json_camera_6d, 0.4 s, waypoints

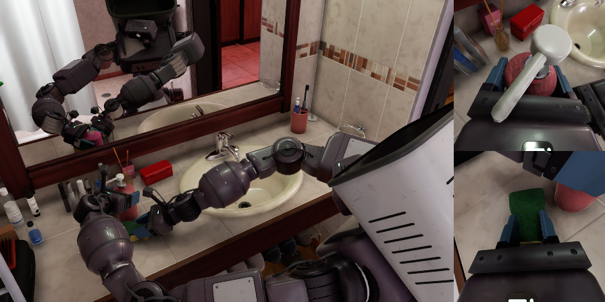R -272 241 1181, -88 41 24, -3 -56 83, 37. L -329 141 1225, 34 -15 93, 93 20 -31, 71. Camera 1699, -1 -82 -57
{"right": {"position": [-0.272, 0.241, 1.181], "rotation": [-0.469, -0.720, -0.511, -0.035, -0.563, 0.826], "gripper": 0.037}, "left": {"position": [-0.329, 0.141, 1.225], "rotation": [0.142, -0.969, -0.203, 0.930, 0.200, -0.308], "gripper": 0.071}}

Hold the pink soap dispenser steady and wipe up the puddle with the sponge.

{"right": {"position": [-0.274, 0.234, 1.194], "rotation": [-0.475, -0.720, -0.506, -0.019, -0.567, 0.824], "gripper": 0.033}, "left": {"position": [-0.329, 0.142, 1.225], "rotation": [0.139, -0.970, -0.199, 0.934, 0.195, -0.300], "gripper": 0.065}}
